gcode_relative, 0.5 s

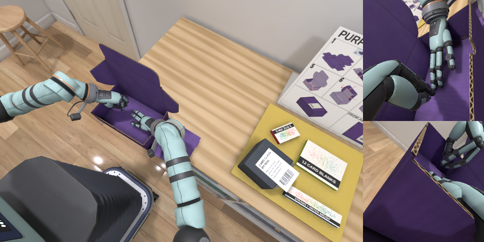R 448 -58 781, -2 14 -99, 21 97 13, 24, tips 47 87 62, 23 120 82, 5 129 86. L 447 51 846, 10 -10 -99, -71 69 -14, 0, tips 10 -39 101, 20 -39 104, 3 -43 106. Base. Camera 328 -293 1440, 32 20 -93, 56 -83 1

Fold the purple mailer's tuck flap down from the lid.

T1 G91 G1 X-0.2 Y0.3 Z0.2 A0.0 B0.0 C0.0 S9.2
T1 M100 (middle) -1.7 0.2 -0.2
T2 G91 G1 X0.8 Y-0.8 Z-34.3 A0.2 B0.0 C0.2 S0.0
